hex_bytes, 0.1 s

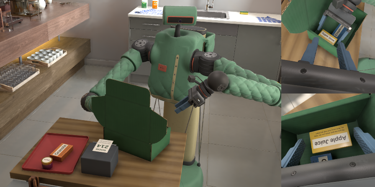R 67 822 1323, 55 77 -34, -53 0 -85, 103. L 182 644 1292, -74 66 8, 11 1 99, 40. Base. Camera 884, 1 41 91, 100 -3 0

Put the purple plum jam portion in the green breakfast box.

7EC7FD7007C37FB85E0F5800800800800800800A2A800800800
